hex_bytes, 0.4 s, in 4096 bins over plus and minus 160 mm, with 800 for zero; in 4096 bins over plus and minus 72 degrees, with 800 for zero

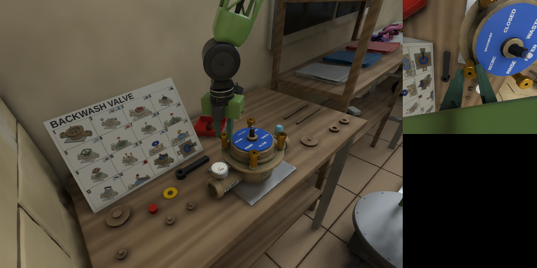R 30 391 529, 0 100 0, 90 0 -43, 26. Base. Camera 529, -6 57 82, 99 11 0

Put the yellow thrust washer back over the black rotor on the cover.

80A7FF7FE8008008F599E800800800
